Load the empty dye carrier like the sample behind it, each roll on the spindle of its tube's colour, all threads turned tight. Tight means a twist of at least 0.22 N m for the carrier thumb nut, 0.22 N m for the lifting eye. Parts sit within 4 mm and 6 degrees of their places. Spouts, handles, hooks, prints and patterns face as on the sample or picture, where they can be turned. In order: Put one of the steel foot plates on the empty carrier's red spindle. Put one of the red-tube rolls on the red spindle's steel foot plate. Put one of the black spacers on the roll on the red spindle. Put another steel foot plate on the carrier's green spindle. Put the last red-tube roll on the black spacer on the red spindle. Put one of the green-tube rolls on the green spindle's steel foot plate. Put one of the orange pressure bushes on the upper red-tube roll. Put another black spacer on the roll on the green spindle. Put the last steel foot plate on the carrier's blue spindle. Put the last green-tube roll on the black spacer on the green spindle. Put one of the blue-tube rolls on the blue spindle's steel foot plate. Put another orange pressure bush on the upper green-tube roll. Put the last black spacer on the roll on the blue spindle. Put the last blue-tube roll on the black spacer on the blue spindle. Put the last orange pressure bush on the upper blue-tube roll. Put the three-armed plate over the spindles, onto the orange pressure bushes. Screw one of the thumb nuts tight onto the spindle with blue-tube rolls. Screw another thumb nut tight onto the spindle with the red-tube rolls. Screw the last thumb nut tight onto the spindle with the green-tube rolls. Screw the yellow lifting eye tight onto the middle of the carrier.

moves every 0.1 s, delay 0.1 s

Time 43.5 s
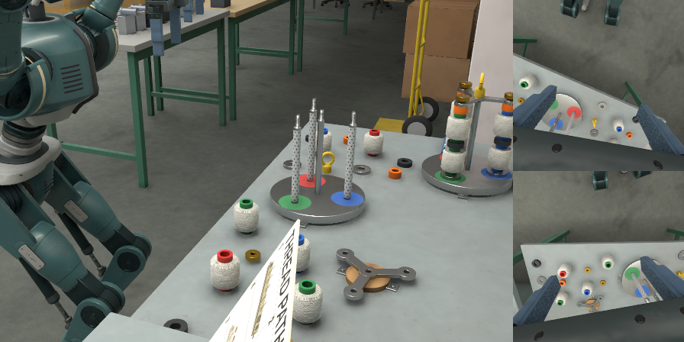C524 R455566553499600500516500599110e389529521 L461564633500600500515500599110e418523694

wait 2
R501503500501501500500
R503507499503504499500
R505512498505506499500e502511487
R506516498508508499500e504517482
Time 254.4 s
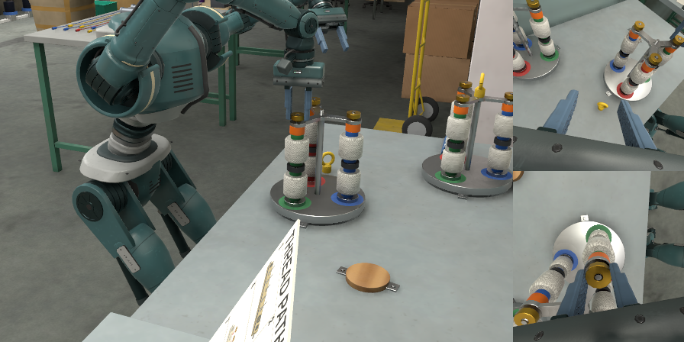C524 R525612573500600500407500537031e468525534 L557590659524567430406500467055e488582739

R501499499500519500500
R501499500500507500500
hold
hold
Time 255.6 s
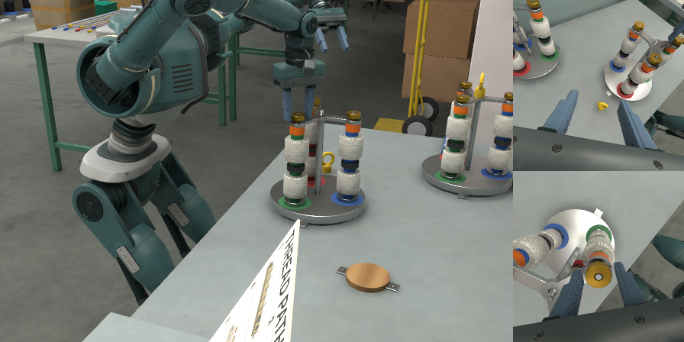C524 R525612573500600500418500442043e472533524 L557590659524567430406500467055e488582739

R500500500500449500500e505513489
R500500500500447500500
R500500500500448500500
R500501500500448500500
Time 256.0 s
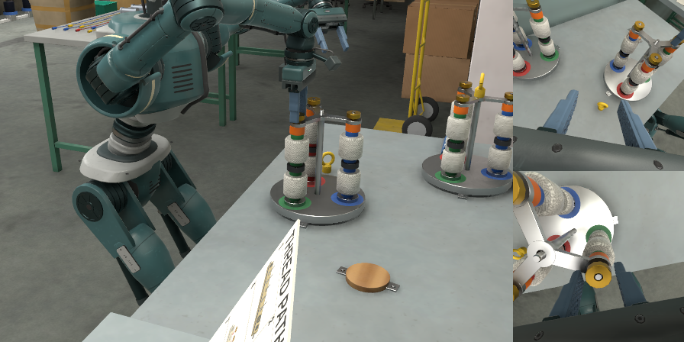C524 R525612573499600500483500401043e474539520 L557590659524567430406500467055e488582739

R500500500500447500500e504512492
R500500500500448500500
R500500500500448499500
R500500500500448500500
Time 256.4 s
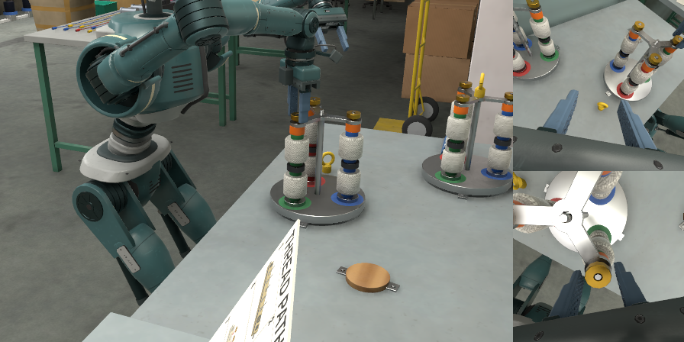C524 R525612573499600500550500413043e476544517 L557590659524567430406500467055e488582739

R500500500500448500500e504511495
R500500500500448500500
R500500500500448500500
R500501500500448500500
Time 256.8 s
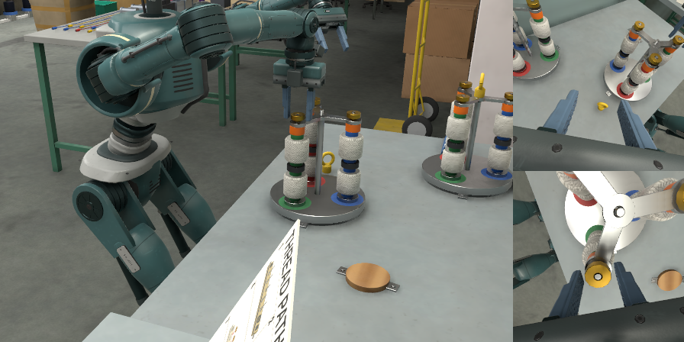C524 R525612573499600500599501484043e478551514 L557590659524567430406500467055e487582739

R500501500500448500500e503509498
R500500500500448500500
R500499500500448499500
R500500500500447500500
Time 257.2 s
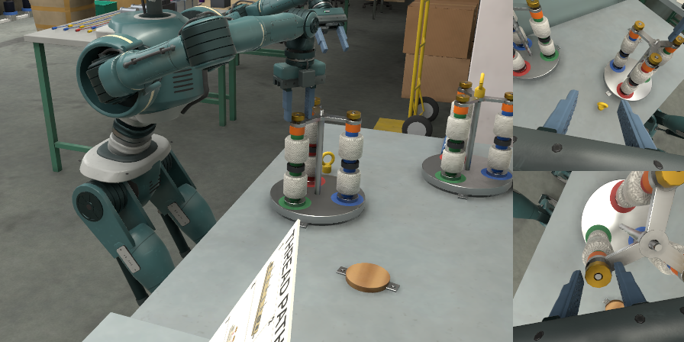C524 R525612573500600500586500550043e479554513 L557590659524567430406500467055e488582739

R500500500500447500500e503508499
R500500500500448500500
R500500500500448500500
R500501500500449500500
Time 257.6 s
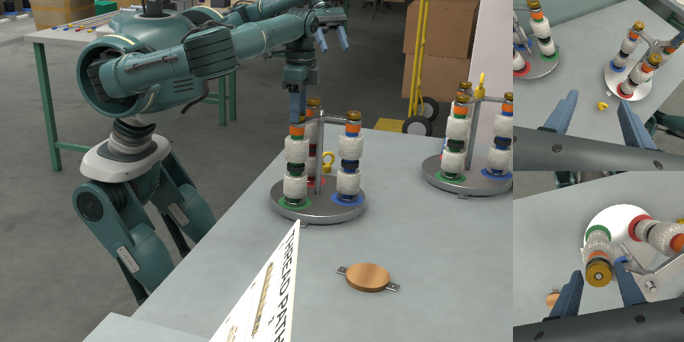C524 R525612573499600501515499599043e481559512 L557590659524567430406500467055e488582739

R500500500500455500500
R500500500500467499460e501502500
R500500500500494500460
R500500500500521500462
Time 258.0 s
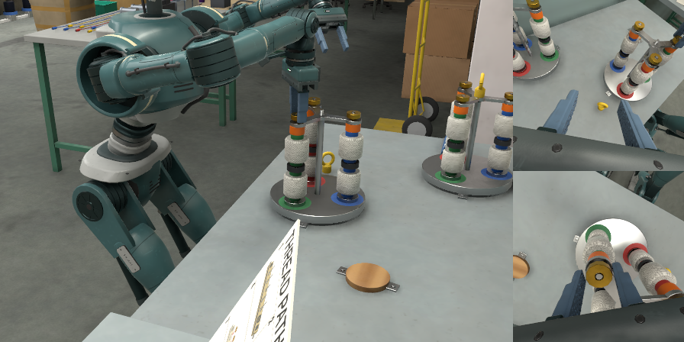C524 R525612573500600501472499596033e481561511 L557590659524567430406500467055e487582739

R500500499500540500500
R500500499500549500500
R500500499500552500500e497489502
R500500500500553501500
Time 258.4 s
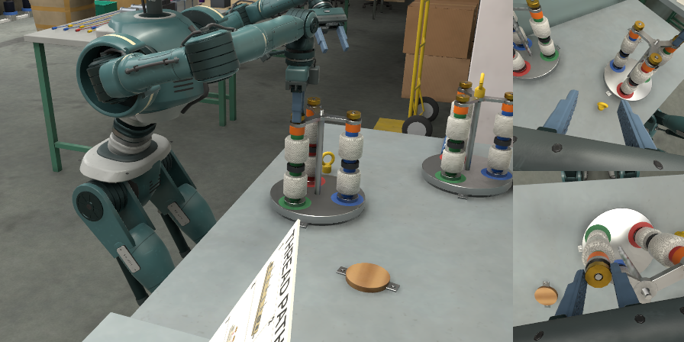C524 R525612573500600501538499593033e480558512 L557590659524567430406500467055e487582739

R500500500500553501500
R500500500500553500500
R500500500500552500500e496488503
R500500500500552500500
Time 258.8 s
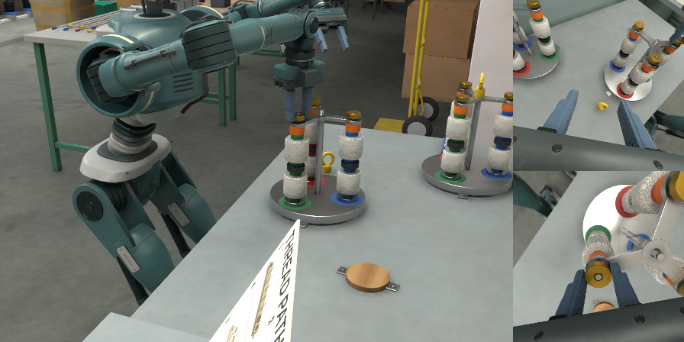C524 R525612573500600501593500537033e479554513 L557590659524567430406500467055e487582739

R500500500500552500500
R500500500500553501500
R500500500500552501500e496487505
R500500500500553500500
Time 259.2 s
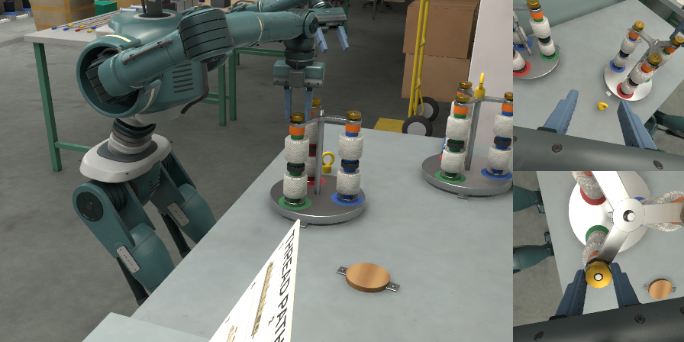C524 R525612573500600500592500461033e478549515 L557590659524567430406500467055e488582739

R501500500500553500500
R501500500500552500500
R501500500500552500500e495486507
R501500500500552500500
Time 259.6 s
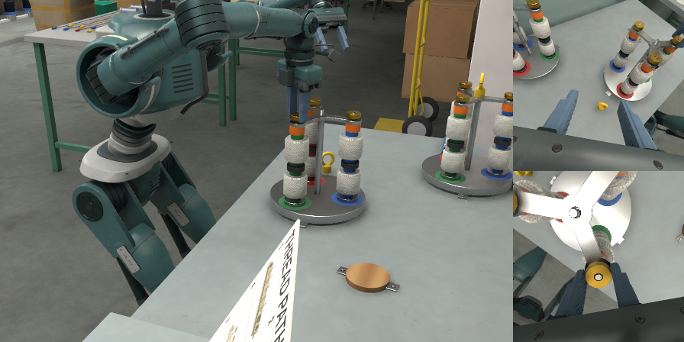C524 R525612573500600500537500407033e476544517 L556590659524567430406500467055e488582739

R501500500500553500500
R501500500500552500500
R501500500501552500500e495485510
R501500499501552500500
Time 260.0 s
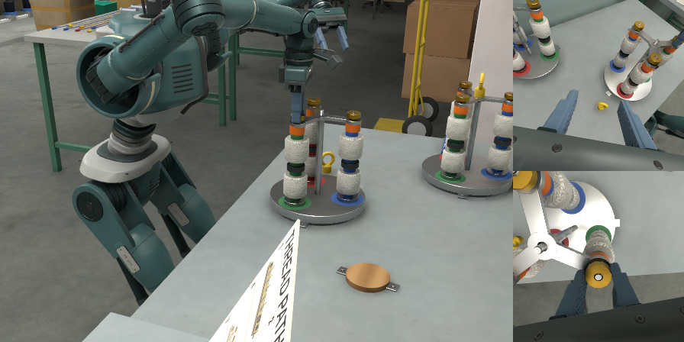C524 R525612573500600500460500408033e474538521 L557590659524567430406500467055e488582739

R501500499500553500500
R501500499500553500500
R501500499500552500500
R501500499500552500500e493484517
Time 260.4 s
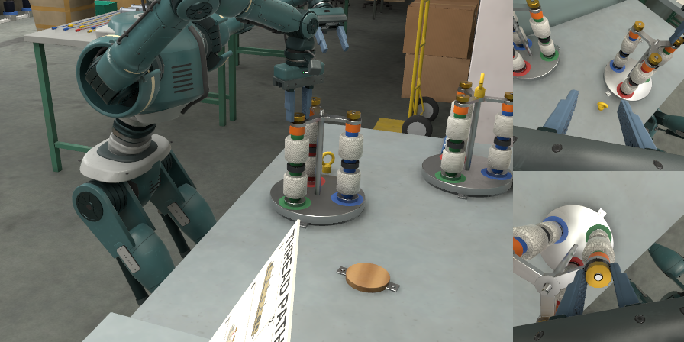C524 R525612573500600500407500464033e471532526 L557590659524567430406500467055e488582739

R501500499500553500500
R500500499500551500500
R500500499500544500500
R500500499500535501500
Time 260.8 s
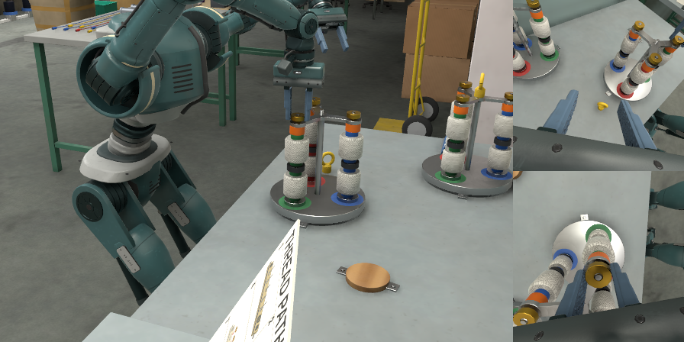C524 R525612573500600501407500537033e468525533 L557590660524567430406500467055e488582739

R500500499499520501500
hold
R500500499500501500500
R500500499500500500500
